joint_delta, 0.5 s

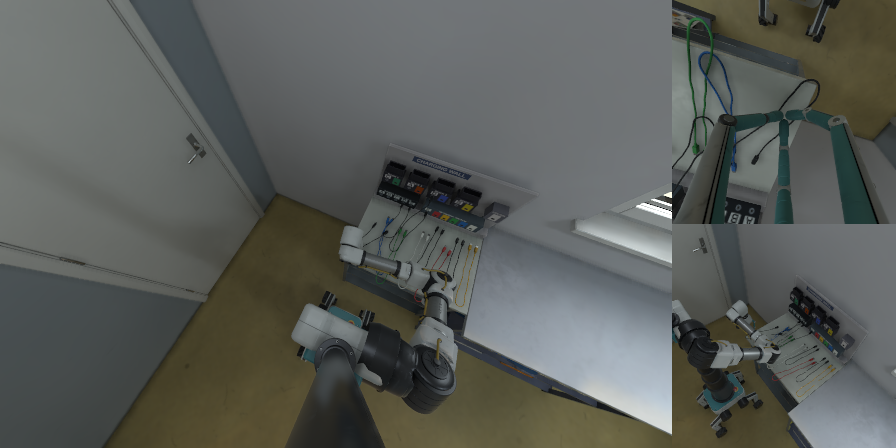R joints 52 14 -89 117 43 -103 22, 402 83 836, 17 -6 -98, 25 97 -1, 4, tips 0 -8 199, 7 5 200, -7 4 199. Torso joints 429. Base. Camera 37 22 1931, 38 18 -91, 41 -91 0

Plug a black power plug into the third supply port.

R542521491402414514536501i500500500m500500500 B500500500
